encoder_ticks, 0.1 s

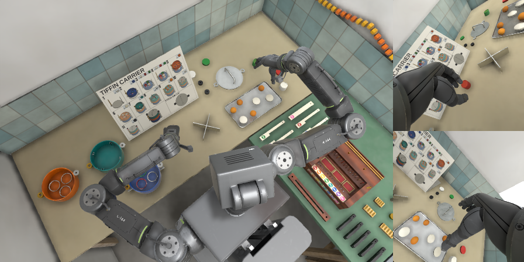R joints -65 69 93 122 89 -81 11, 350 -469 1115, 0 0 -100, 100 0 0, 81, tips 13 -10 103, 18 89 104, 3 90 105, -11 90 102, -24 88 86. L joints 75 26 -86 123 46 -75 59, 412 -48 963, 0 0 -100, -76 64 0, 24, tips 13 -21 104, 18 -58 105, 3 -57 105, -11 -58 102, -23 -60 92. Torso joints 732. Base. Camera 54 138 2026, 29 -24 -93, -64 -77 0
1312,2830,3102,3437,3063,1128,2174,81,13,-10,103,18,89,104,3,90,105,-11,90,102,-24,88,86,2900,2341,1073,3452,2571,1194,2721,24,13,-21,104,18,-58,105,3,-57,105,-11,-58,102,-23,-60,92,732,0,0,2048

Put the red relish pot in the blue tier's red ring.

1314,2827,3104,3439,3065,1127,2172,81,13,-10,103,18,89,104,3,90,105,-11,90,102,-24,88,86,2900,2340,1073,3455,2569,1191,2724,25,13,-21,104,18,-58,106,4,-57,105,-11,-58,103,-23,-59,92,732,46,1,2022
